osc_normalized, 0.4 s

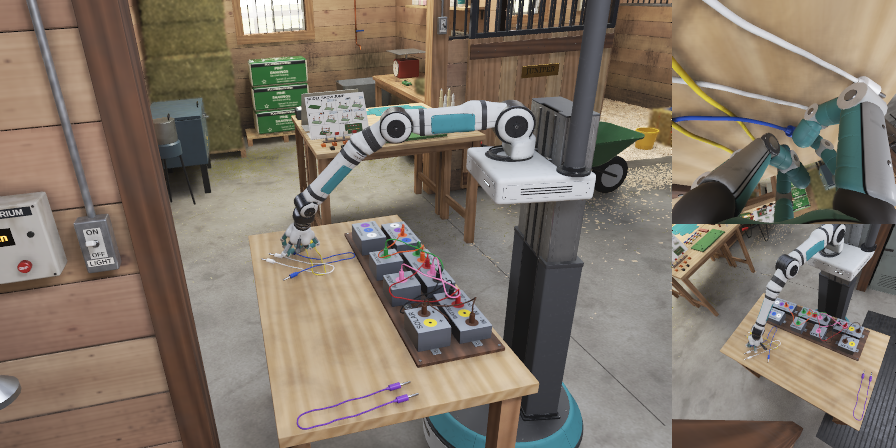R 776 -160 2, 22 -35 -91, 49 -77 41, 48, tips 0 28 100, 26 -8 108, 20 27 147, -20 27 147, -25 -9 108. Base. Camera 627 1520 891, 0 -91 -42, -100 3 -5

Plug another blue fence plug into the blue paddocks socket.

[0.000, 0.005, 0.226, 0.000, 0.000, 0.000, 0.38, 0.000, 0.000, 0.000, 0.000, 0.000, 0.000, 0.000, 0.000, 0.000, 0.000, 0.000, 0.000, 0.000, 0.000, 0.000, 0.000, 0.000, 0.000]
